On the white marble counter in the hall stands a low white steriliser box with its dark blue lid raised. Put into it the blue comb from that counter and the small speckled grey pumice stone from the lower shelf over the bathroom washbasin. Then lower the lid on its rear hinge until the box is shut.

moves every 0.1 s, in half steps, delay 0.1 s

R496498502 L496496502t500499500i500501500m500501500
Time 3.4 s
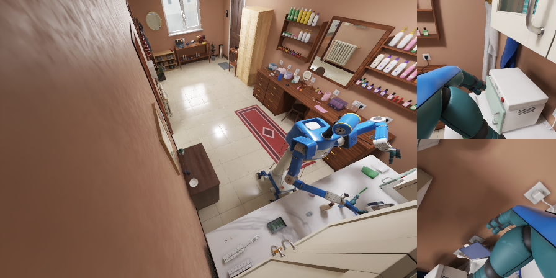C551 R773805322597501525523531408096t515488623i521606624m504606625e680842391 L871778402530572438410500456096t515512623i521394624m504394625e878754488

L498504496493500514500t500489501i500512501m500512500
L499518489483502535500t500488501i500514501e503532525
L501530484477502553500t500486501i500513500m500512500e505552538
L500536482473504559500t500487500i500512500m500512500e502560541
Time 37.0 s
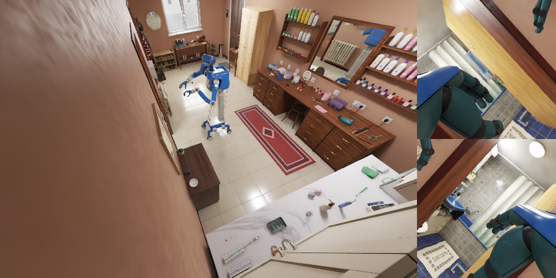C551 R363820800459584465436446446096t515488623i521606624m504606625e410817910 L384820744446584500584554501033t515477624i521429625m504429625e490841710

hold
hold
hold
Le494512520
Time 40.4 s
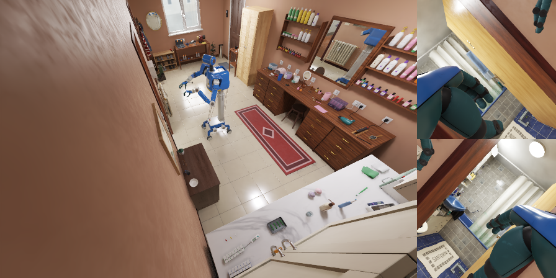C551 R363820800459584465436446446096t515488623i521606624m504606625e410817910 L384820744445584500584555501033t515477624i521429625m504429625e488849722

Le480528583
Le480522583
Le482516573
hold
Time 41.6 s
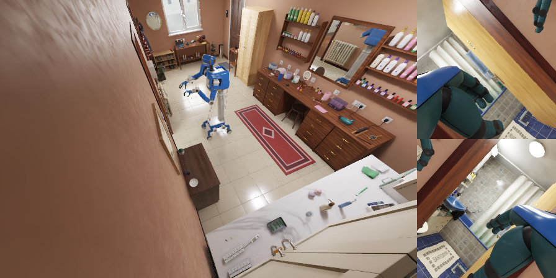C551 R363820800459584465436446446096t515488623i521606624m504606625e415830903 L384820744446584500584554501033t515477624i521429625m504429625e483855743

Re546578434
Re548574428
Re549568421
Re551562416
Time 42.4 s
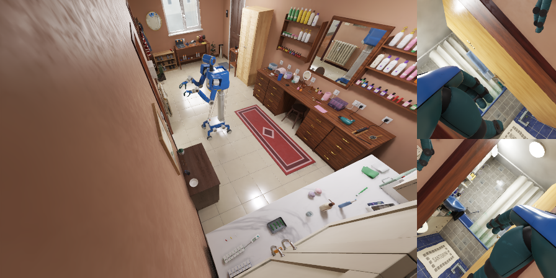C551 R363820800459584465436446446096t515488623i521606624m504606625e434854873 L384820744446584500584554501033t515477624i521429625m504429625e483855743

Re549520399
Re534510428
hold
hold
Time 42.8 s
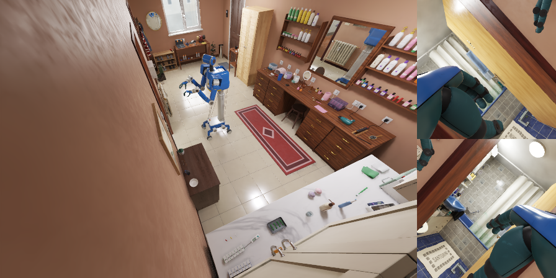C551 R363820800459584465436446446096t515488623i521606624m504606625e441856859 L384820743446584500584554501033t515477624i521429625m504429625e483856743

hold
hold
B503500500
B509500500
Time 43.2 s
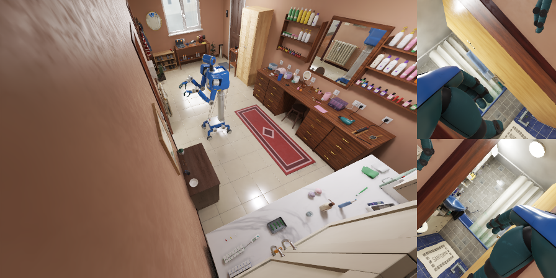C551 R363820800459584465436446446096t515488623i521606624m504606625e441856859 L384820744446584500584554501033t515477624i521429625m504429625e483856743

B516500500
B522500500
B528501500
B535501500
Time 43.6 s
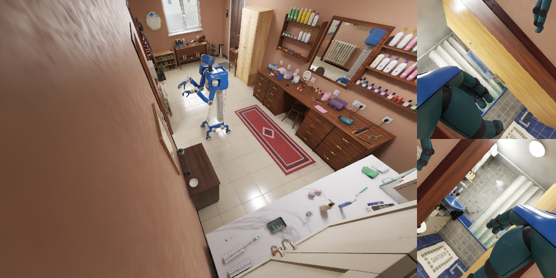C551 R355820797459584465436446446096t515488623i521606624m504606625e433856856 L376820741445584500584555501033t515477624i521429625m504429625e475855740

B541501500
B546501500
B551501500
B557501500
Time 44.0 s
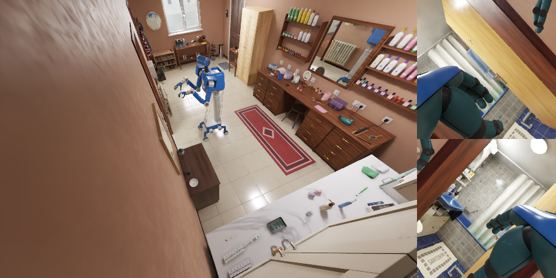C551 R338820790459584465436446446096t515488623i521606624m504606625e415856849 L359820734445584500584555501033t515477624i521429625m504429625e458855733

B561501500
B565501500
B568501500
B571501500
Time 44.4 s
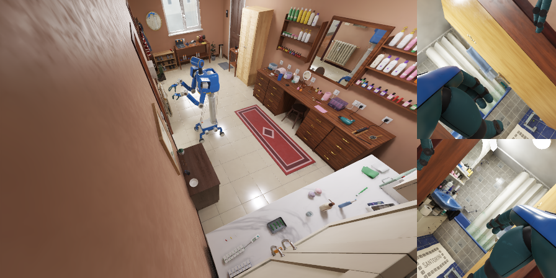C551 R316820782459584465436446446096t515488623i521606624m504606625e398856842 L337820725445584500584555501033t515477624i521429625m504429625e440855726

B573501500
B575501500
B577502500
B578502500
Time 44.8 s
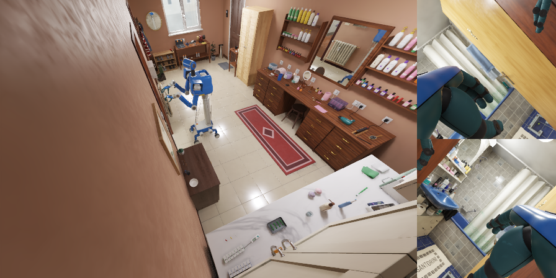C551 R288820771459584465436446446096t515488623i521606624m504606625e370856831 L309820714445584500584555501033t515477624i521429625m504429625e412856715

B577502500
B577501500
B576501500
B575501500
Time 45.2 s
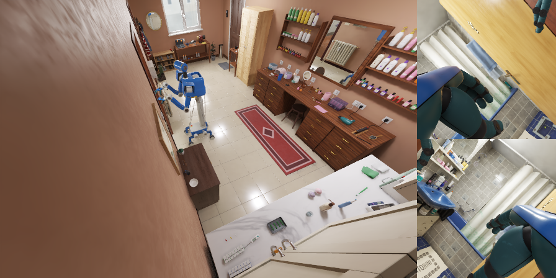C551 R258820759459584465436446446096t515488623i521606624m504606625e340856819 L279820702446584500584554501033t515477624i521429625m504429625e382856703

B571501500
B569501500
B565501500
B562501500
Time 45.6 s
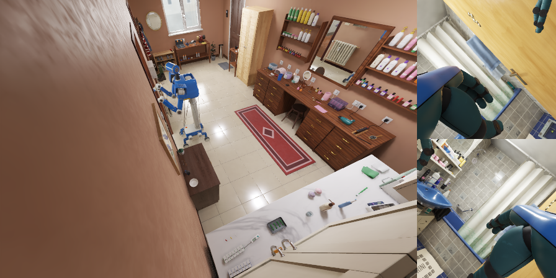C551 R227820747459584465436446446096t515488623i521606624m504606625e306856806 L248820691446584500584554501033t515477624i521429625m504429625e348856690

B558501500
B552501500
B548501500
B542501500
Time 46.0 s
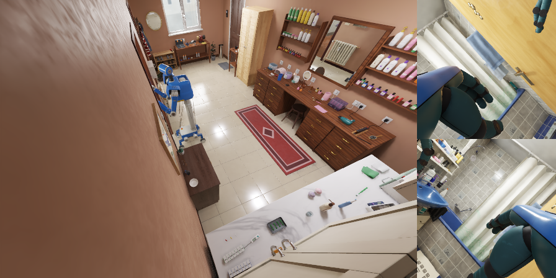C551 R208820740459584465436446446096t515488623i521606624m504606625e289856800 L229820683446584500584554501033t515477624i521429625m504429625e331856684

B536501500
B530501500
B523501500
B517500500
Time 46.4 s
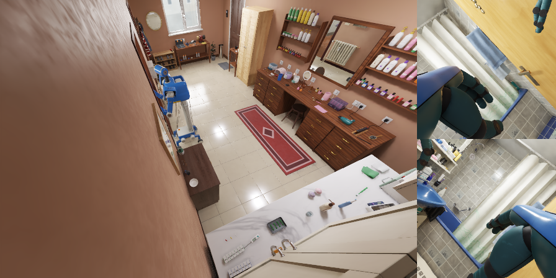C551 R194820734459584465436446446096t515488623i521606624m504606625e273856793 L215820678446584500584554501033t515477624i521429625m504429625e315856677

B511500500
hold
hold
hold
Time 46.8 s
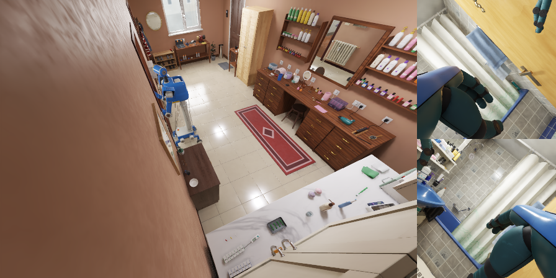C551 R192820734459584465436446446096t515488623i521606624m504606625e270856792 L213820678446584500584554501033t515477624i521429625m504429625e313856676

hold
hold
hold
hold
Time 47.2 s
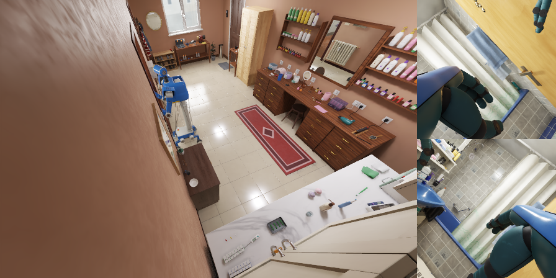C551 R192820734459584465436446446096t515488623i521606624m504606625e270856792 L213820677446584500584554501033t515477624i521429625m504429625e313855676

hold
hold
B505500500
B512501500
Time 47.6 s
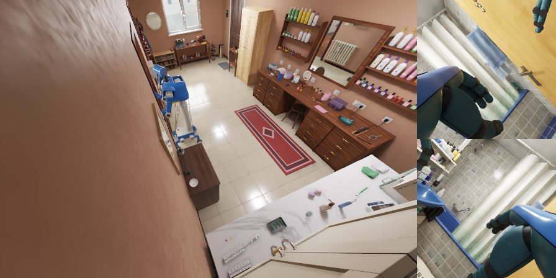C551 R192820734459584465436446446096t515488623i521606624m504606625e270856792 L213820677445584500584555501033t515477624i521429625m504429625e313855676

B522501501
B530501502
B538502502
B544502501
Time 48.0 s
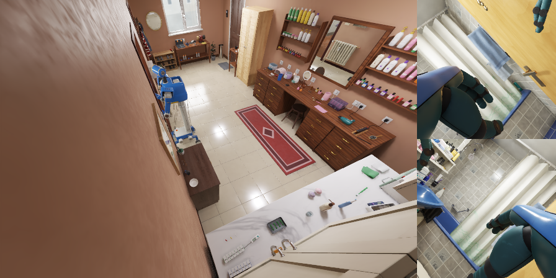C551 R185819729458584465436445446096t515488623i521606624m504606625e262856789 L206819673445584500583555501033t515477624i521429625m504429625e305855673

B552502501
B557502501
B563503502
B567503502
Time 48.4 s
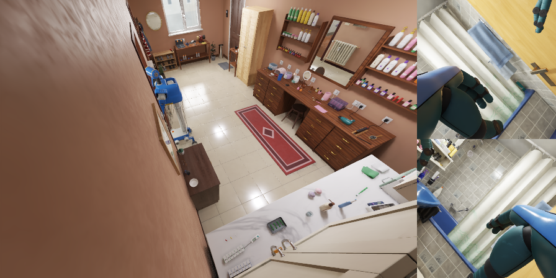C551 R160820719459584465436446445096t515488623i521606624m504606625e237856778 L181819663445584499584555501033t515477624i521429625m504429625e280855662

B571504502
B574504501
B575504502
B575503502
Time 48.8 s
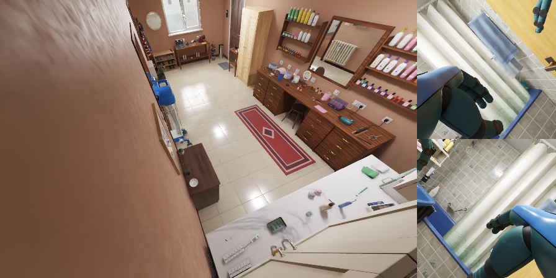C551 R132820706459584465436446445096t515488623i521606624m504606625e209856765 L153820650445584499584555502033t515477624i521429625m504429625e253855650

B572503502
B571503502
B569503502
B564503501
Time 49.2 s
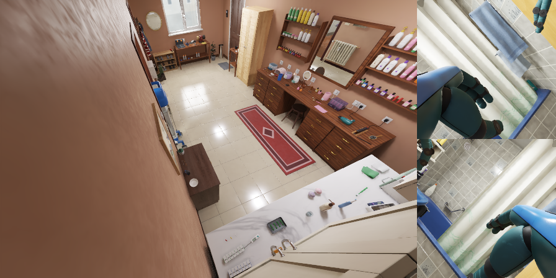C551 R108820695459584464437446445096t515488623i521606624m504606625e188856756 L130820639446584499584555502033t515477624i521429625m504429625e232855641

B559503501
B552503501
B545502501
B538501501
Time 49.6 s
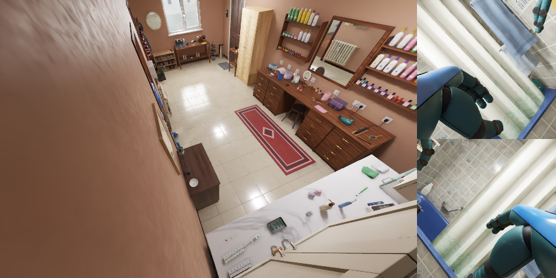C551 R084820683460584464437446444096t515488623i521606624m504606625e161856744 L106820627446584499584554502033t515477624i521429625m504429625e206855629

B530501501
B522501501
B515501500
B508500501
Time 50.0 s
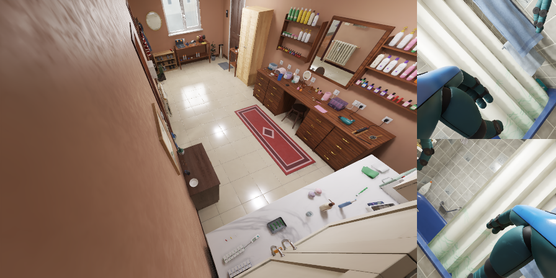C551 R074820679460584464437446444096t515488623i521606624m504606625e153856740 L096820623446584499584554503033t515477624i521429625m504429625e197856625

B510502504
B521504510
B536507517
B548509523
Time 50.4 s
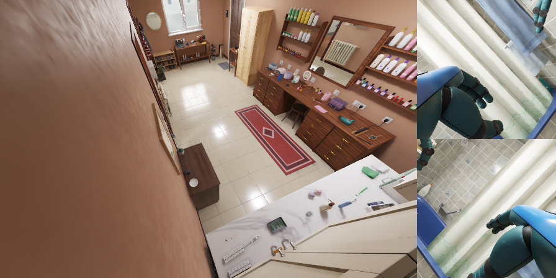C551 R073819675459583463438445444096t515488623i521606624m504606625e149856737 L096818620445583497583555504033t515477624i521429625m504429625e195856623

B557511526
B562512528
B562512528
B558512527
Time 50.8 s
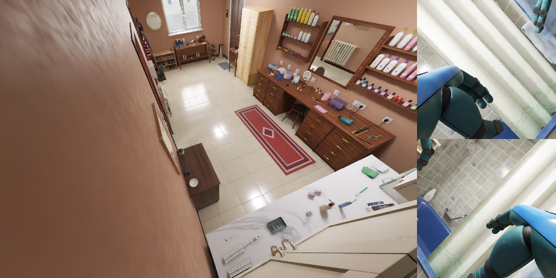C551 R052821649463584460442446439096t515488623i521606624m504606625e127856720 L079820596446584494583554510033t515477624i521429625m504429625e181856609

B551510524
B540508519
B527505513
B513502506
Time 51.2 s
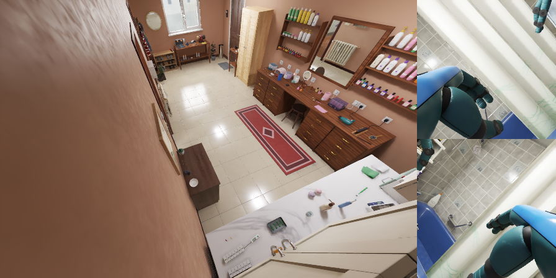C551 R040820628466584458446446435096t515488623i521606624m504606625e108856702 L070820576447584490582554516033t515477624i521429625m504429625e169856595

B509500504
B516499507
B530499512
B543499517
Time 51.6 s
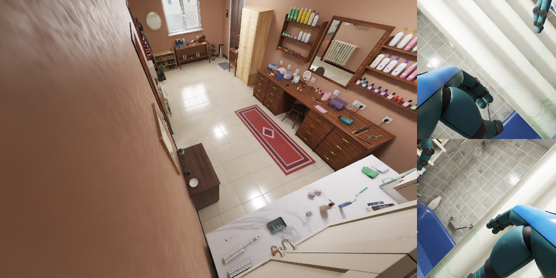C551 R038819624466584457448445434096t515488623i521606624m504606625e102856697 L069819573446583489582555517033t515477624i521429625m504429625e166856591

B553499521
B561499524
B566499526
B566499526
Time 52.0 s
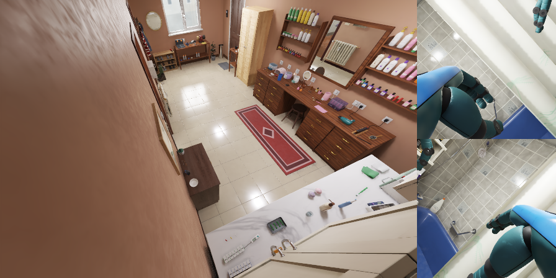C551 R019820603469584456452446431096t515488623i521606624m504606625e083856682 L054820553448584486581554522033t515477624i521429625m504429625e153855581

B563499525
B558499524
B551499521
B540499516
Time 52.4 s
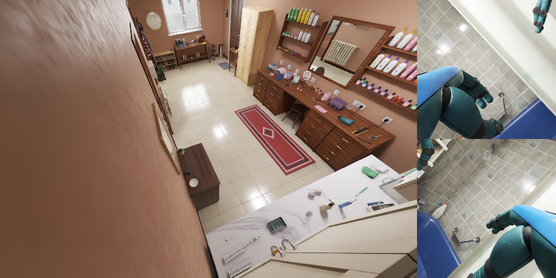C551 R001820576473584453457446427096t515488623i521606624m504606625e056856658 L039820530449584482579554529033t515477624i521429625m504429625e134856563

B527500510
B514500505
B505500506
B503498514
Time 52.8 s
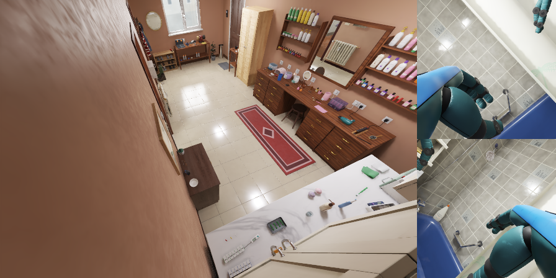C551 R000821569474584453459446426096t515488623i521606624m504606625e050856652 L036820523449584481578554530033t515477624i521429625m504429625e130856559

B506497526
B510496538
B514496549
B518495558
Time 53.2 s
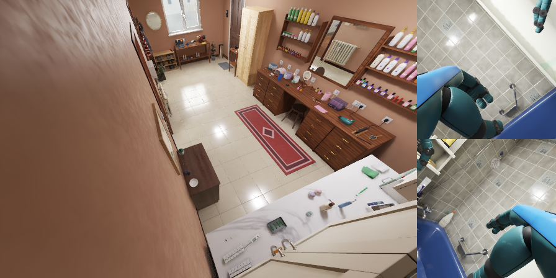C551 R001820559478584450465446424096t515488623i521606624m504606625e046856646 L044820517451584476575555537033t515477624i521429625m504429625e133856559

B520495566
B521494573
B523494579
B524494582
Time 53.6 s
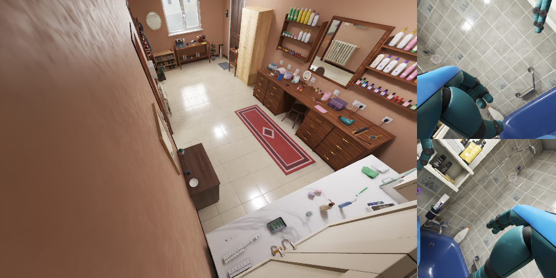C551 R010820532488584447481446418096t515488623i521606624m504606625e039856629 L061820499456584467567554551033t515477624i521429625m504429625e140856558

B524494582
B524493580
B523493578
B521494573
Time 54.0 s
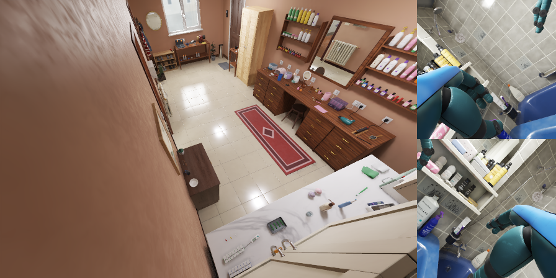C551 R028820504500584446500446416096t515488623i521606624m504606625e034856605 L085820484465584458553554565033t515477624i521429625m504429625e149856560

B519495567
B517495557
B514496549
B511497539
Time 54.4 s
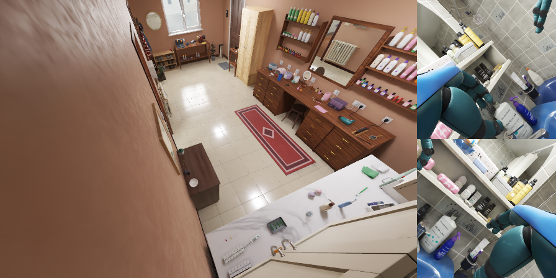C551 R049820484511584447517446418096t515488623i521606624m504606625e035856581 L109820476474584452539554574033t515477624i521429625m504429625e157856563

B508498526
B504498513
hold
hold
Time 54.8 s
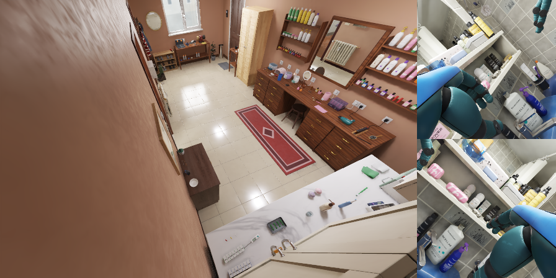C551 R055820480514584448521446419096t515488623i521606624m504606625e036856576 L115820474477584451535554576033t515477624i521429625m504429625e158856564

hold
hold
hold
hold
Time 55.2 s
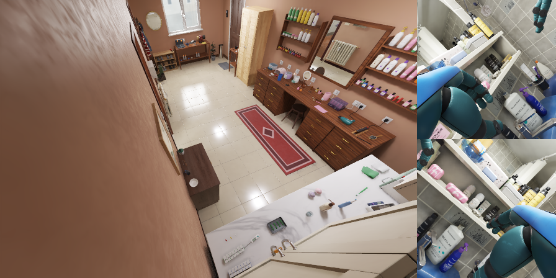C551 R055820480514584448521446419096t515488623i521606624m504606625e036856576 L115820475477584451536554576033t515477624i521429625m504429625e158856564

hold
hold
hold
Ri499500500m500491500
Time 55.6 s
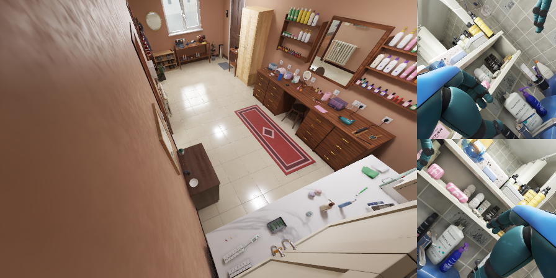C551 R055820480514584448521446419096t515488623i521606624m504606625e036856576 L115820475477584451536554576033t515477624i521429625m504429625e158856564

Ri497500500m500470494
Ri495500500m501448474
Ri495500500m502451454
Rm501472458
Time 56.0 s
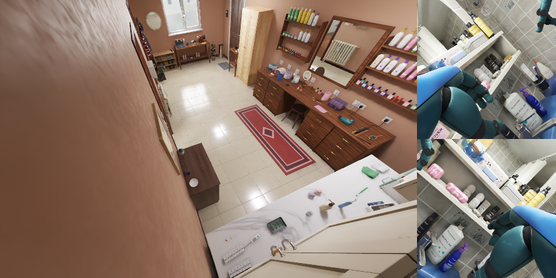C551 R055820480514584448521446419076t515488623i517605624m505552598e036856576 L115820475477584451536554576033t515477624i521429625m504429625e158856564

hold
hold
hold
R509496478499516483500t500505502i500490502e508498494 Lt500507500i500493500m500494500
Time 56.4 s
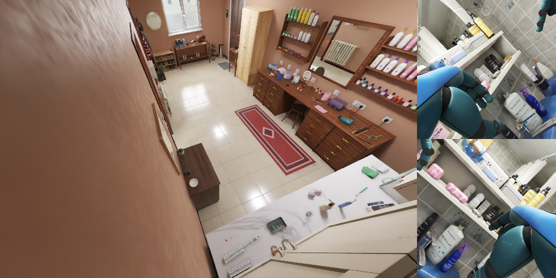C551 R055820480514584448521446419072t515488623i515605624m506544575e036856576 L115820475477584451536554576033t515477624i521429625m504429625e158856564

R517492452497532466500t500511502i500484502e517496485 Lt500519500i500481500m500482500
R524490435496542455500t500512501e527494478 Lt500529500i500471500m500476501
R524490435496542455500t500511500i500496500e534490475 Lt500525500i500476500m500473500
R524488433495544456500i500498500e537488471 Lt500518498
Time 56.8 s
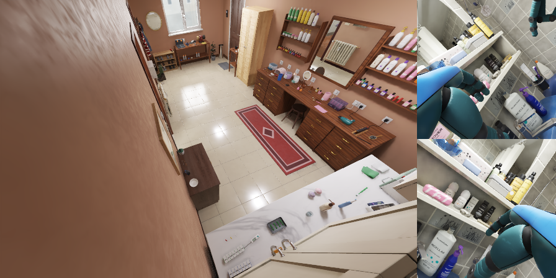C551 R059819469521579442487444418052t515500626i515590626m506544575e040855573 L115820475477584451536554576088t515504625i521400626m504403626e158856564

R524488435495544456500e540486468 Li500494498m500490499
R525488437495542456500t500495499i500499500e540482463 Lt500503499i500497499
R524490435494542454500t500504501i501490500m501500498e540478459
R524488435495544456500t500502500i500500499m501500500e538472453
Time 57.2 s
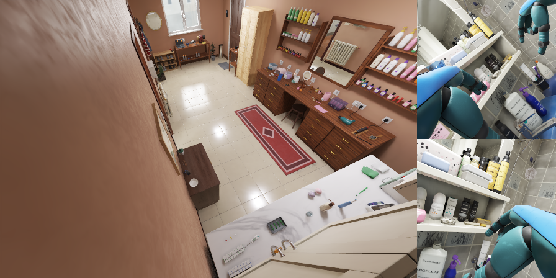C551 R063816458526571435454449427050t515501625i515589626m506544575e046853568 L115820475477584451536554576096t515512623i521396625m504394625e158856564

R524490435496544455500t500509500i500494500m500500499e534466446
R525488437496542455500t500500499i500505500m500500501e530460442
R525490437494542454500i500504500e525456437
R525488437494544454500e522448434
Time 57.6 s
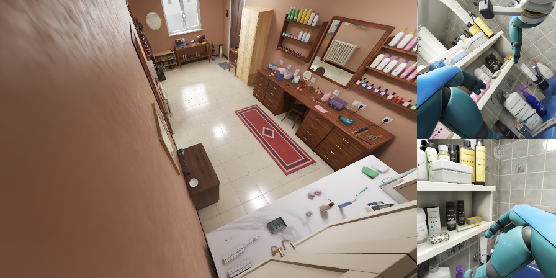C551 R068814444525562426423467446043t516507625i515586626m506544574e053847558 L115820475477584451536554576096t515512623i521394624m504394625e158856564

R527488436496544455500e521438428
R527488436496542455500e519428424
R524490440495540458500e517424430
R514492460495528471500e511444453
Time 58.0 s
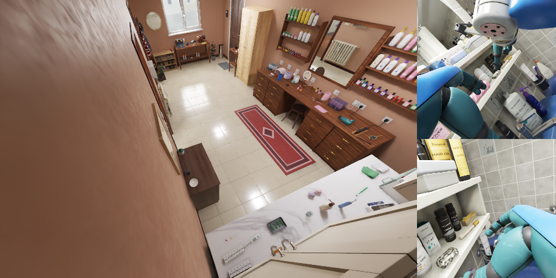C551 R074812429519552416403494475047t516505624i515589625m506544575e057832541 L115820475477584451536555576096t515512623i521394624m504394625e158856564

hold
hold
R496496506
hold
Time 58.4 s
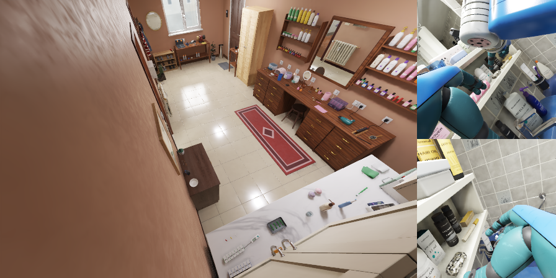C551 R074812427517550415402500480047t516505624i515589625m506544575e058829539 L115820475477584451536554576096t515512623i521394624m504394625e158855564

hold
hold
R496502502 L500500500
hold
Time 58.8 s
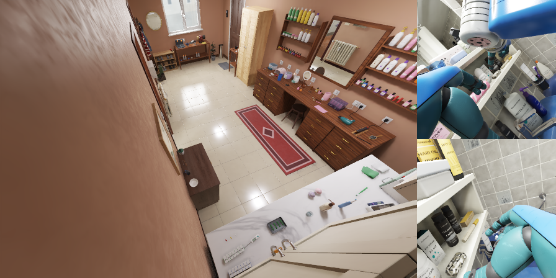C551 R074812427517550415402499480047t516505624i515589625m506544575e058829539 L115820475477584451536554576096t515512623i521394624m504394625e158855564

R497500504 L499500503
hold
hold
hold
R505512478e488480479
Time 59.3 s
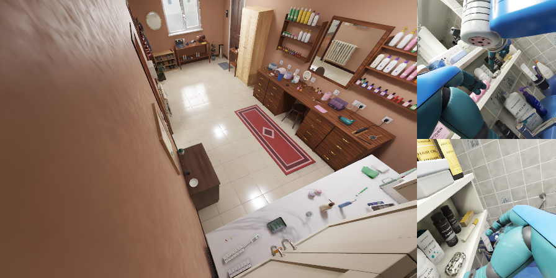C551 R074812427517550415402499480047t516505624i515589625m506544575e058829539 L115820475477584451536555576096t515512623i521394624m504394625e159855565

R510526451502500499500e477460462
R512536432e474442450
R511536435e484436452
R508528447499500498500e491440462
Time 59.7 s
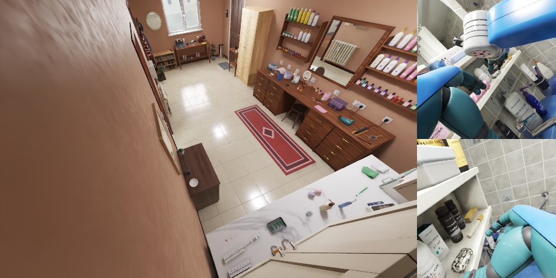C551 R076816419517550415402500480047t516505624i515589625m506544575e055823533 L115820475477584451536555576096t515512623i521394624m504394625e158856564

R506520462e495448471
R506514475e503460479
R501510479e507466483
R501506488e508478489
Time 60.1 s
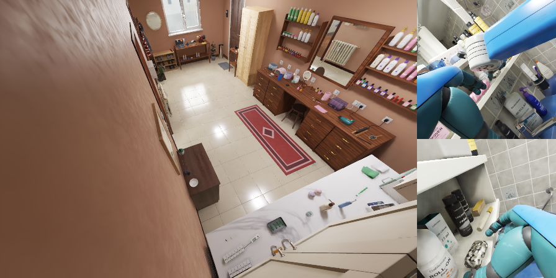C551 R078822410517550415402500481047t516505624i515589625m506544575e054812527 L115820475477584451536554576096t515512623i521394624m504394625e158856565

Re504488494
hold
hold
hold
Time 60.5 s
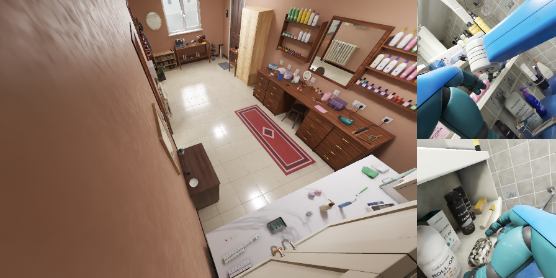C551 R078822408517550415402500480047t516505624i515589625m506544575e054810526 L115820475477584451536554576096t515512623i521394624m504394625e158856565

R497498504
hold
R497498504
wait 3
Rt500505500i500495500
hold
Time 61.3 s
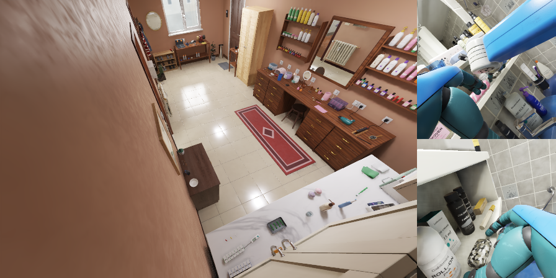C551 R078822408517550415402500480047t516505624i515589625m506544575e054811526 L115820475477584451536554576096t515512623i521394624m504394625e158856565

Ri500495500
Rt500504500i500495500
Ri500495500
Rt500504500i500495500
